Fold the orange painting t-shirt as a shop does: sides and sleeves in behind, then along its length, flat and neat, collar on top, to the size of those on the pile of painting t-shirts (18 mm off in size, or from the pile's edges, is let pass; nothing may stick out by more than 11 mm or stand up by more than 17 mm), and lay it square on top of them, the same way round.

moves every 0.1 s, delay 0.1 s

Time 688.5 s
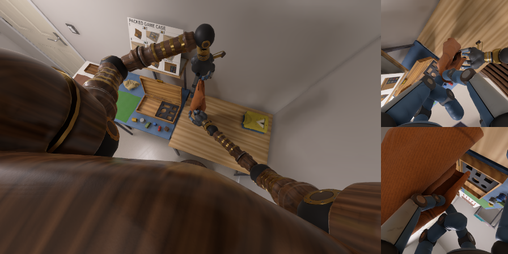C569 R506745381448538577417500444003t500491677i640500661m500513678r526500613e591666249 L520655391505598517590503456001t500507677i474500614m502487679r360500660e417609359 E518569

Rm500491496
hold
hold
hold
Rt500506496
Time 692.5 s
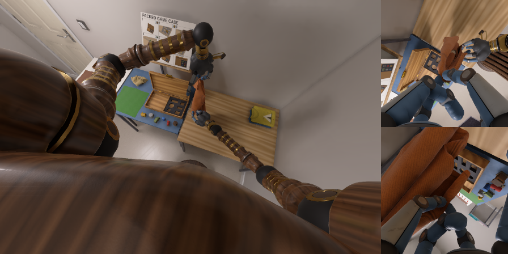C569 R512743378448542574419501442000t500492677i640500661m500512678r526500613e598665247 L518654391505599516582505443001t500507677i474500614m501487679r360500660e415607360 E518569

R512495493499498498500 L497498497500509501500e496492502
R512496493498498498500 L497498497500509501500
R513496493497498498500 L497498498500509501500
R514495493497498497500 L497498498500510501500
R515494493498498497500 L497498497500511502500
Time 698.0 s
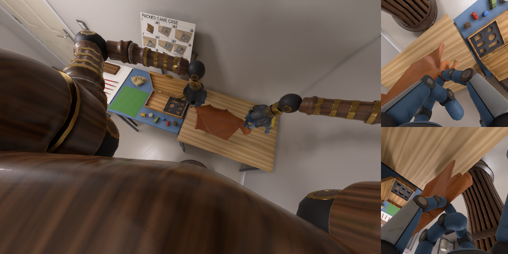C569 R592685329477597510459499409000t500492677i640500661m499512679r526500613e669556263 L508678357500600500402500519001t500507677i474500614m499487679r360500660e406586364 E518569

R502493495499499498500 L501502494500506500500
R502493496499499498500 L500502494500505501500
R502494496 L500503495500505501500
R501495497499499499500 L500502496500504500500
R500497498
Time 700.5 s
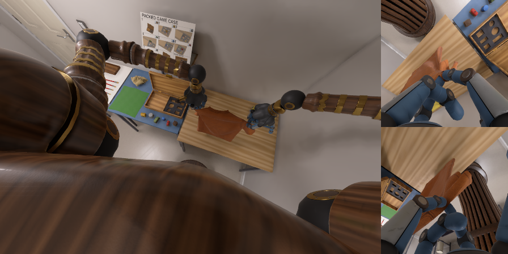C569 R593680327480598506461498408000t500492677i640500661m499512679r526500613e668550264 L509680354500600500405500530001t500507677i474500614m499487679r360500660e408586365 E518569

Re499502500 Le500504501
Re499504500 Le500506501
R499498499e499503499 Le500506502
Re499504499 Le500506502
Re499505498 L498499499e500506502
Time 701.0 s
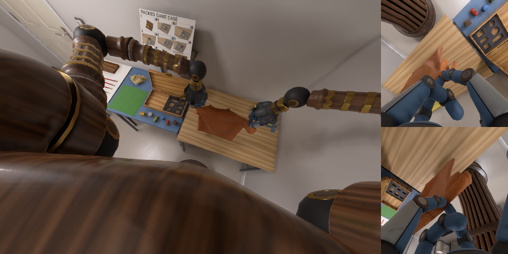C569 R593674327480598506461498408000t500492677i640500661m499512679r526500613e668545263 L509674354500600500405500530001t500507677i474500614m499487679r360500660e408582366 E518569

Re499505498 Le500506502
Re499505498 Le501508502
Re498505498 Le501508502
Re498506497 Le500509502
Re498507496 Le500510502
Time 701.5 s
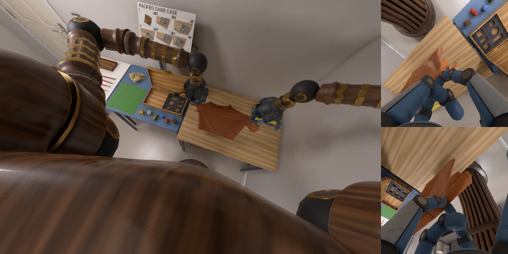C569 R593665327480598506461498408000t500492677i640500661m499512679r526500613e668538260 L509665354500600500405500530001t500507677i474500614m499487679r360500660e407577367 E518569

Re498507495 Le501510502
Re498508495 L499499499e501509502
Re498509495 Le501510502
Re498509495 Le501510501
Re498509495 Le501509501
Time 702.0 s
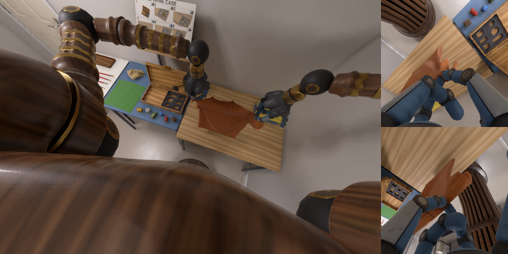C569 R593653327480598506461498408000t500492677i640500661m499512679r526500613e667529257 L509653354500600500405500531001t500507677i474500614m499487679r360500660e406570368 E518569

Re498509495 Le501509501
Re498510495 Le501510501
Re498510495 Le501510501
Re498511495 Le501509501
Re498511495 Le501509501
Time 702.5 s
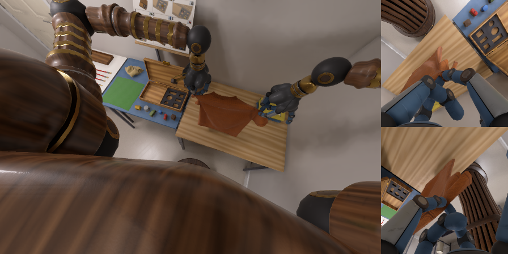C569 R593642327480598507461498408000t500492677i640500661m499512679r526500613e665522252 L509642355500600500405500531001t500507677i474500614m499487679r360500660e406564368 E518569

Re498511495 Le501509501
Re498511495 Le501509500
Re498512495 L499500499e501509500
Re498512495 Le501509500
Re497512495 Le501509500
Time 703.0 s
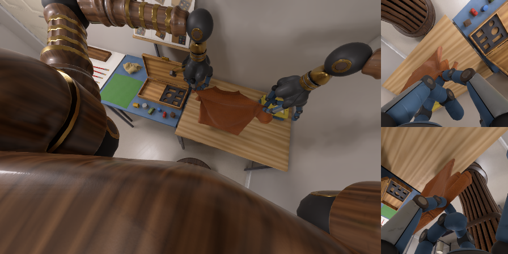C569 R593631327480598506461498408000t500492677i640500661m499512679r526500613e664516248 L509631355500600500405500531001t500507677i474500614m499487679r360500660e406558368 E518569

R499500499e497513495 Le501510500
Re497513495 Le501510500
Re498511497 Le501508500
Re499509498 L499500499e501507500
Re500508499 Le501506500
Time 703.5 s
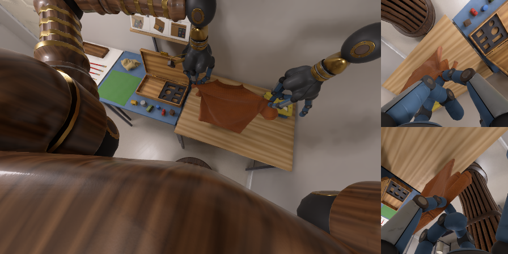C569 R593621327480598507461498408000t500492677i640500661m499512679r526500613e662510244 L509620355500600500405500531001t500507677i474500614m499487679r360500660e406551368 E518569

Re500508500 Le501505500
R499500499
Re500506501 Le501504500
hold
hold
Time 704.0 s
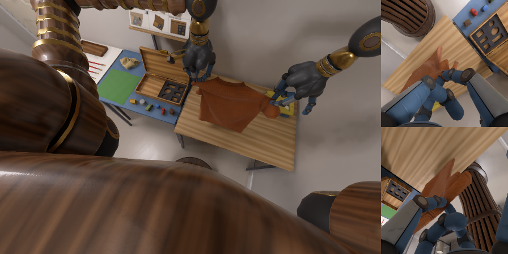C569 R593617327480598506461498408000t500492677i640500661m499512679r526500613e662508242 L509616355500600500405500531001t500507677i474500614m499487679r360500660e406549367 E518569

hold
hold
hold
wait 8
R497503493e505512500 L496508493500501500500
R495508487500500499500e511523498 L494516488
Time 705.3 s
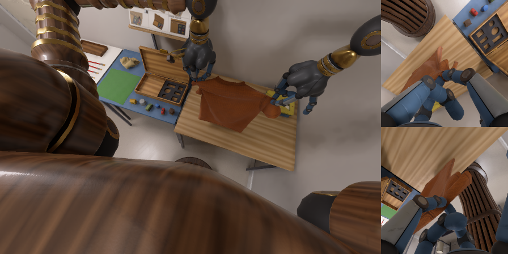C569 R593616327480598506461498408000t500492677i640500661m499512679r526500613e662508242 L509616355500600500405500531001t500507677i474500614m499487679r360500660e406549367 E518569

R496511486e513528498 L494519487
R497512488500500499500e512529500 L494519489
R497513489499500499500e512531502 L495519490
R497514492499500499500e510531505 L495520492
R497515494499500498500m501491495e507522507 L496520494
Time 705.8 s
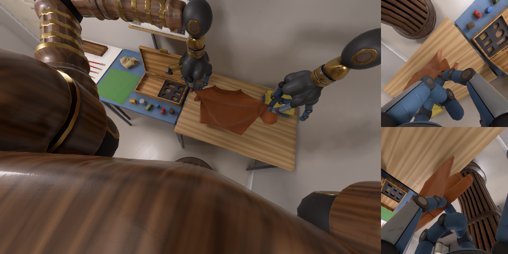C569 R592622321481598506461498408000t500492677i640500661m499512679r526500613e668522240 L507626349500600500405500531001t500507677i474500614m499487679r360500660e404554367 E518569

R497516495e503513509 L497519496
R500517498500500498500e501507511 L499519499
R501518501500500498500e500509514 L500520501
R501519503500500498500e500510515 L500521503
R501519505500500498500e500509515 L500520505
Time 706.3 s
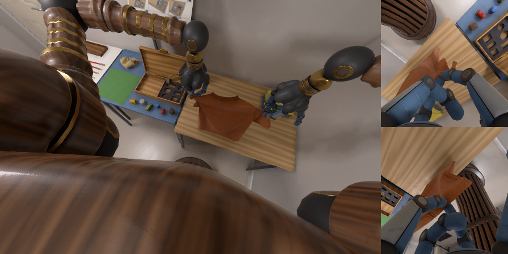C569 R591632320484599505461498408000t500492677i640500661m499512679r526500613e670530244 L506637348500600499405500531001t500507677i474500614m499487679r360500660e404561367 E518569

R501518507499500498500 L501519507
R501518508499500498500 L501518508
R503517509500500498500 L502517509501500499500
R503515510501500498500 L503516510
R504515512501500497500 L503515512502500500500
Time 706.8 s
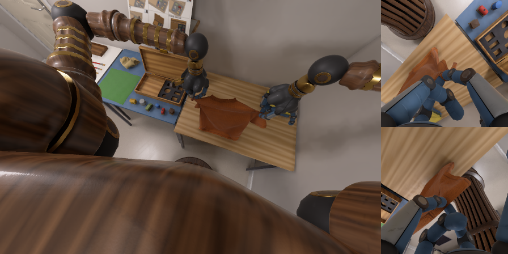C569 R593642325487599504461498408000t500492677i640500661m499512679r526500613e670535252 L507648352500600500405500531001t500507677i474500614m499487679r360500660e405568367 E518569

R505515515501500497500e496507520 L504514513502500500500
R505514517501500497500 L505514516502500499500
R505514519 L505514518502500499500
R505514520502501498500 L505514518502500499500
R506514520502501497500 L505513519503500499500e507503502
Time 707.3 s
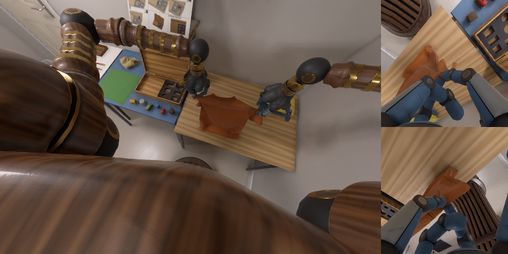C569 R596651334491600504461501408000t500492677i640500661m499512679r526500613e668541261 L510657361501600502405500531001t500507677i474500614m499487679r360500660e407572368 E518569

R507514520502500497500 L506513519503500499500
R506514521502500497500e495509518 L506513519503500499500
R507514522502500497500e493509520 L506514520503500499500
R506514521502500497500 L505514520
R505515520502500497500 L505515519502500499500
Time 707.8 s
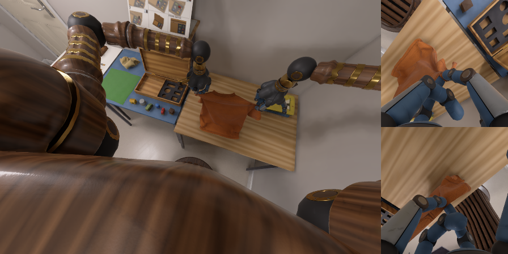C569 R600660346496600507461505408000t500492677i640500661m499512679r526500613e666546270 L514664372502600506405500531001t500507677i474500614m499487679r360500660e410575368 E518569

R506516519502500497500 L505515518503500499500
R506517519502500497500 L505515517503500499500
R506517518502501496500 L505516517503500499500
R505517518502501496500e491511519 L505516517503500499500
R505517518502500497500e490511519 L506516517
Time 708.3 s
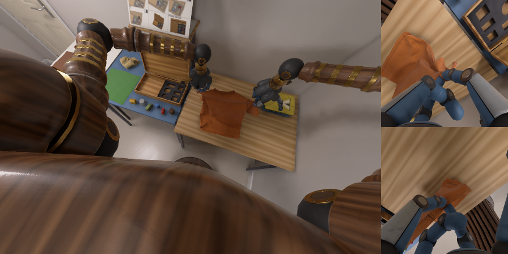C569 R604669357502600510461509408000t500492677i640500661m499512679r526500613e662553278 L517673383503599510405500531001t500507677i474500614m499487679r360500660e413580369 E518569

R505517518502500497500 L505516517502500499500
R506517518502500497500 L505516517503500499500e510508501
R506516518502500497500 L505516517503500499500e510507501
R505516517502501497500 L505516516503500499500e511509501
R505517517502501497500 L505516516503500499500e510511500
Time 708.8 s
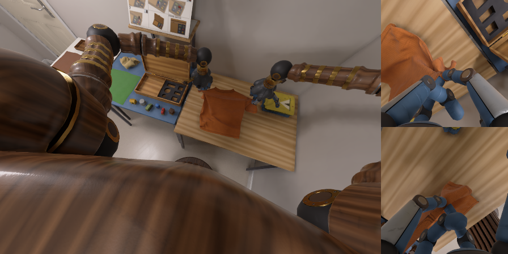C569 R607679368507599512461514409000t500492677i640500661m499512679r526500613e658559286 L521683393504599513405500532001t500507677i474500614m499487679r360500660e418585369 E518569

R505517518502500496500 L505515516503500499500e511510500
R505517517502500496500 L505515516e510509500
R505516517502500497500 L505515516502500499500e511510500
R505516516502501497500 L505515516503500499500e512510500
R505516516502501497500 L505514515503500499500e512509500
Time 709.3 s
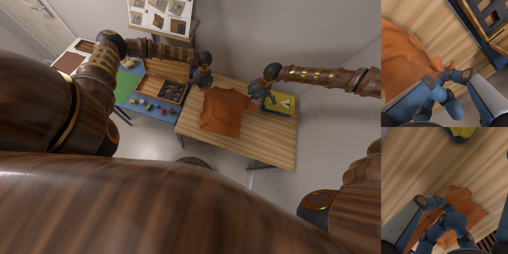C569 R611689378512598514462518409000t500492677i640500661m499512679r526500613e653566294 L524692403505598517405500532001t500507677i474500614m499487679r360500660e423590369 E518569

R506515516502500497500 L505514515503500499500
R505514516502500497500 L505514515
R505514516502501497500 L504514515502500499500
R504514516502501497500 L505513515503500499500
R504514515 L504513514503500499500
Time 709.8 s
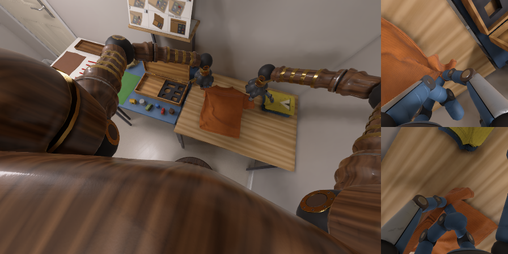C569 R614698388518597517462522410000t500492677i640500661m499512679r526500613e646574300 L527701412507598520405500532001t500507677i474500614m499487679r360500660e429595368 E518569

R504513515502500497500 L504512514
R505513514502500497500 L504512513502500499500
R505513514502500497500 L504512513503500499500e513507499
R505513513 L504511513e514506499
R504512512502501498500 L504510512502500499500e515507499
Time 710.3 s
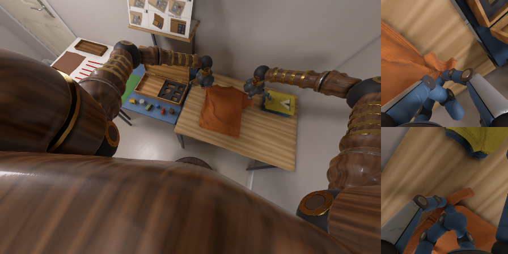C569 R617707397522596519462526411000t500492677i640500661m499512679r526500613e640581305 L530708420508597524405500532001t500507677i474500614m499487680r360500660e434599368 E518569

R504511512502501497500 L503510511502500499500
R503511512 L503510512502500499500
R503510512501500498500 L503510511502500500500
R503510511502501498500 L503509510502500500500
R503509510502501498500e484511509 L503508510502500499500
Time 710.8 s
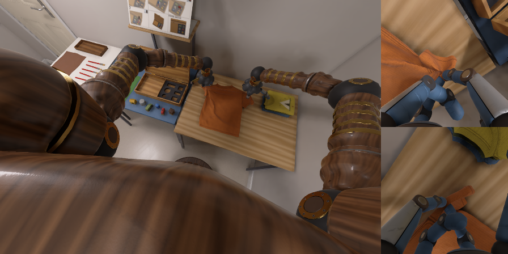C569 R619714404525595520462529412000t500492677i640500661m499512679r526500613e633588309 L532715428509596526405500532001t500507677i474500614m499487680r360500660e441603367 E518569

R504508510502500498500e483510511 L503508509502500499500
R503508509501500498500e483512509 L503508509502500500500
R502507508501500498500 L502507508502500500500
R501504505 L501503504
L500500501
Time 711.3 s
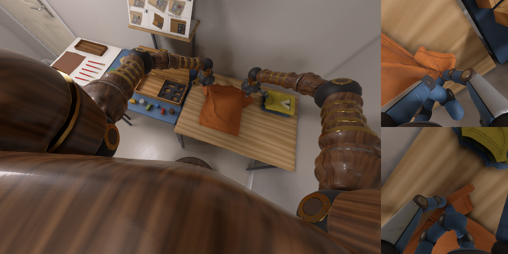C569 R621719410529593522463532413000t500492677i640500661m499512679r526500613e626592313 L534720433509595529405500532001t500507677i474500614m499487679r360500660e446605366 E518569

hold
hold
hold
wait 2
L500498499
hold
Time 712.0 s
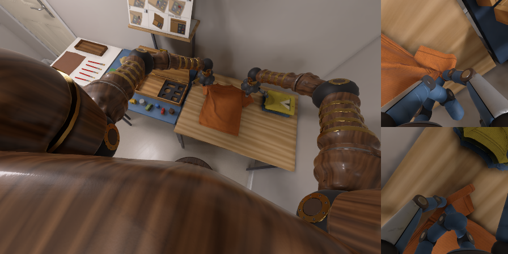C569 R621719411529593522463532413000t500492677i640500661m499512679r526500613e626592313 L534720434510595529405500532001t500507677i474500614m499487680r360500660e446606366 E518569

hold
L499499499
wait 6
R499499498
R498499497 L498499497 B501500500
R497499495 L497499496 B503499500
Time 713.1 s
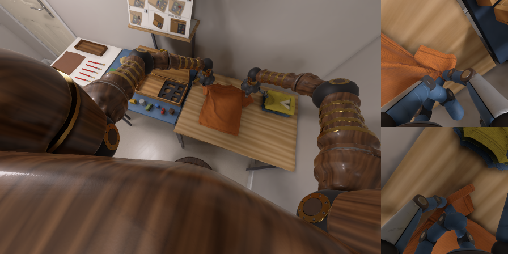C569 R621719411529593522463532413000t500492677i640500661m499512679r526500613e626592313 L534720434510595529405500532001t500507677i474500614m499487679r360500660e446606366 E518569

R497498494 L496499494 B505498501
R496499493 L495499493 B507498501
R494500492 L494499492 B509497500
R494499491 L493499491e495499500 B510496499
R493499489 L492499489e494499500 B511496500
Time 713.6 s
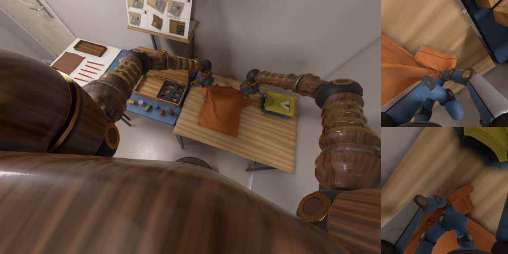C569 R619719408529593522463532413000t500492677i640500661m499512679r526500613e627592312 L532720431510595529405500532001t500507677i474500614m499487679r360500660e443606365 E518569

R492499487 L492499488e493500499 B512496500
R491499487 L491499487e492501499 B513496500
R491499487 L490499487e491502498 B514495500
R490499486 L490499486500500500500e490502498 B515495500
R490499486 L490500486e490501498 B515495500
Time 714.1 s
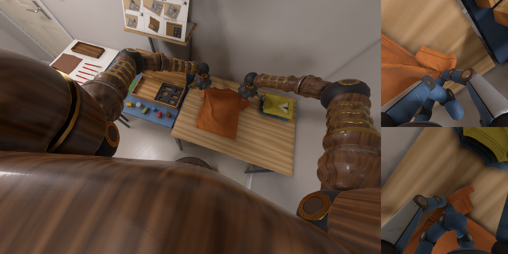C569 R614719401529593522463532413000t500492677i640500661m499512679r526500613e630590310 L527720425510595529405500532001t500507677i474500614m499487679r360500660e435605365 E518569

R490500486 L490500486 B515495500
R490499486 L489499486 B515495501
R490499485 L490499486 B515495501
R491499486 L490499486 B514495500
R492499487 L491499486 B514495500
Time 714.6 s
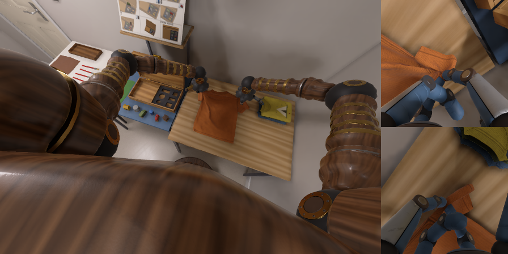C569 R609719394529593522463532413000t500492677i640500661m499512679r526500613e633589308 L522720417510595530405500532001t500507677i474500614m499487679r360500660e427605363 E518569

R492499487 L491499488 B513496500
R492499488e498499502 L492499489 B512496500
R492499490 L492499490 B511496500
R493498491 L493499491 B510496500
R495500492 L495500491 B508497500
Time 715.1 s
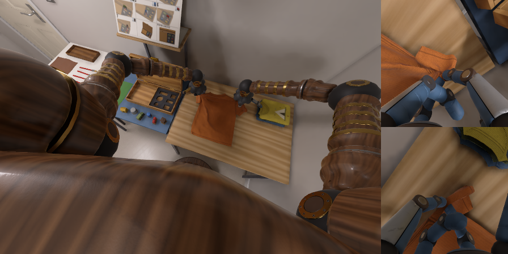C569 R605719388529593522463532413000t500492677i640500661m499512679r526500613e634588308 L518720412510595530405500532001t500507677i474500614m499487679r360500660e421606362 E518569

R496499493 L495499493 B507498500
R496499494 L496499495 B506498500
R497499496 L497499496
R499500497 Le503498502 B501500500
hold
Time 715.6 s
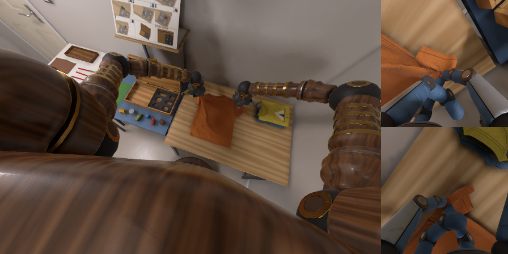C569 R602719385529593522463532413000t500492677i640500661m499512679r526500613e635588307 L516720409510595529405500532001t500507677i474500614m499487679r360500660e419606361 E518569

L499498499
hold
hold
R500499499
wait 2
R503501505 L503500504
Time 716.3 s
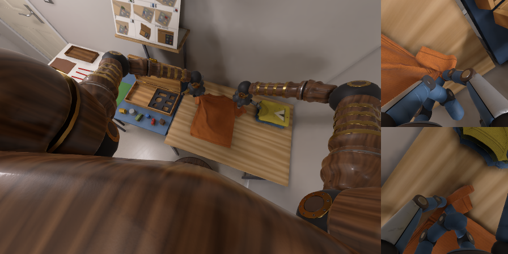C569 R603719386529593522463532413000t500492677i640500661m499512679r526500613e635588308 L516720409510595529405500532001t500507677i474500614m499487679r360500660e419606362 E518569

R507502510499500500500 L506502510499499500500
R507504512498500500500 L506503512498499501500
R505505512498500500500 L504504512498500501500
R504506511497501500500 L503505512497500501500
R504506510497501500500 L502506511497500501500
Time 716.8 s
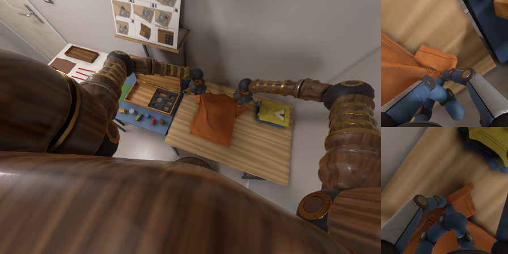C569 R605721391529594520463530412000t500492677i640500661m499512679r526500613e632590310 L518722414509596527405500531001t500507677i474500614m499487679r360500660e424606363 E518569

R504507510497500500500 L503507511497500501500
R504507510497500500500 L503508511497500501500
R503508510496500500500 L503508510497500501500
R504508508496500500500 L502508508497500501500
R503507507497500500500 L502507507497500501500
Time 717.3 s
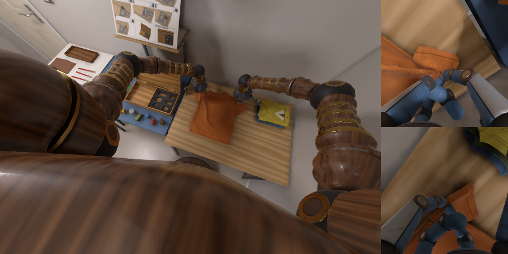C569 R607726397529595512462523411000t500492677i640500661m499512679r526500613e624595313 L520726421507598520405500531001t500507677i474500614m499487680r360500660e433608364 E518569

R503506505498500500500 L501506505498500501500e518502501
R501503502499500500500 L500503502
hold
hold
hold
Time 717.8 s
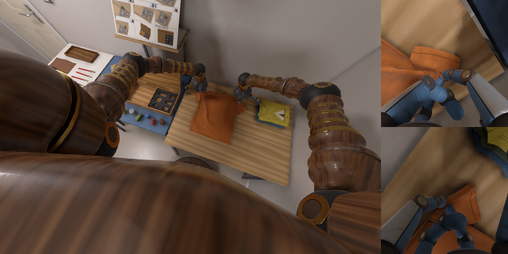C569 R608729399528596508462519410000t500492677i640500661m499512679r526500613e619599315 L520729423506598517405500531001t500507677i474500614m499487680r360500660e438608364 E518569

L500499499
hold
R501501500499500500500 L500500500499500500500
R501504501498500500500 L501503502498500501500
R500506502497501499500 L501506504497500501500
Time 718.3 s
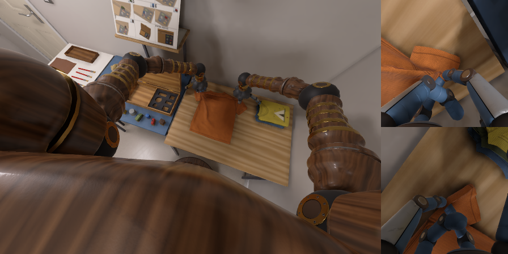C569 R609729400528596508462518409000t500492677i640500661m499512679r526500613e619599315 L521730423506599516405500531001t500507677i474500614m499487680r360500660e438609364 E518569

R500507502495501499500 L502507504496500502500
R501507503495500499500 L501507504496500502500
R500507503495500500500 L501507502495500502500
R500507501494500500500 L501506502495500502500
R500506501495500500500 L501505502496500502500
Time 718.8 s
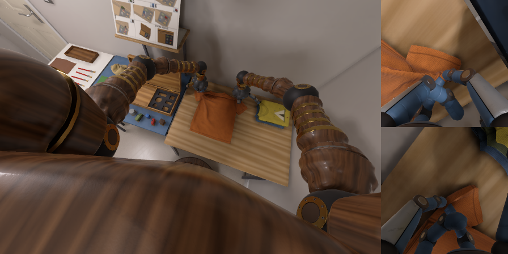C569 R609734402529596498461510408000t500492677i640500661m499512679r526500613e608605318 L521734425502600507405500531001t500507677i474500614m499487679r360500660e448611363 E518569

R500504499497500500500 L500503500498500501500
hold
L500499498500500500500
hold
hold
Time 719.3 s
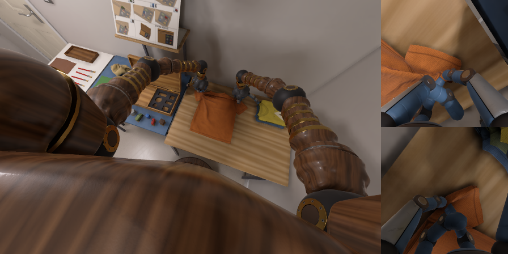C569 R609736402529596494461506408000t500492677i640500661m499512679r526500613e601609320 L522735426501600503405500531001t500507677i474500614m499487679r360500660e453613362 E518569

Lt500506501m501495500
Lt500510502
Lt500510502
Lt500510502m500495501
Lt500510501m500495500
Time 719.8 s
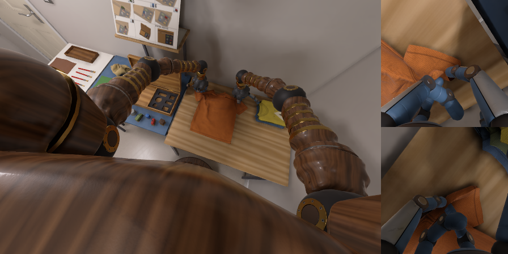C569 R609736402529596494461506408000t500492677i640500661m499512679r526500613e600609320 L522736426501600503405500531015t500517679i474500614m500483679r360500660e453613362 E518569

Lt500510501m500495500
Lt500510501m500495500
Lt500510500m500495500
Lt500508500m500495500
Lt500503499
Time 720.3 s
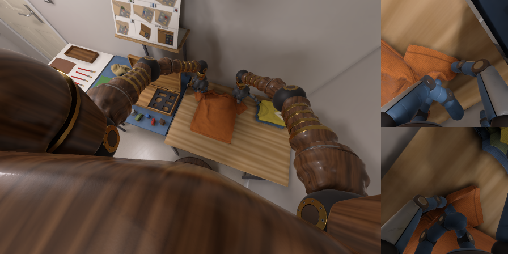C569 R609736402529596494461506408000t500492677i640500661m499512679r526500613e601609320 L522736426501600503405500531038t500533680i474500614m500476679r360500660e453613362 E518569

Lt500499498
Lt500497497
Lt500500499
Lt500501501
hold
L501499498
hold
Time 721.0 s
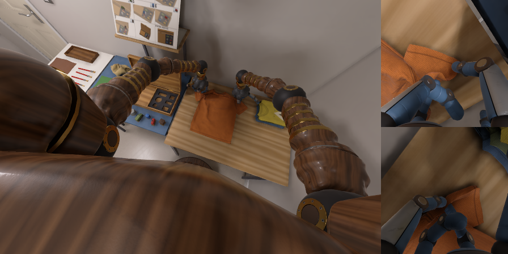C569 R609736402529596494461506408000t500492677i640500661m499512679r526500613e601609320 L522736426501600503405500531042t500534679i474500614m500473679r360500660e453613362 E518569

hold
hold
L498493498
L496487498
L494482498
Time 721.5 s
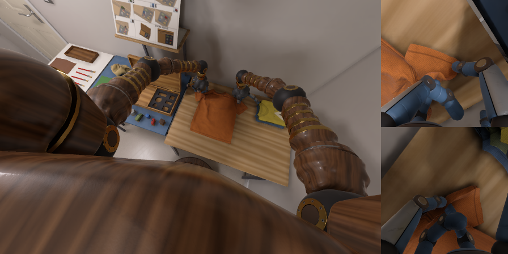C569 R609736402529596494461506408000t500492677i640500661m499512679r526500613e600609320 L522735426501600503405500531042t500534679i474500614m500473679r360500660e452612362 E518569

L493479497e491489506
L494482498
L497491498
hold
hold
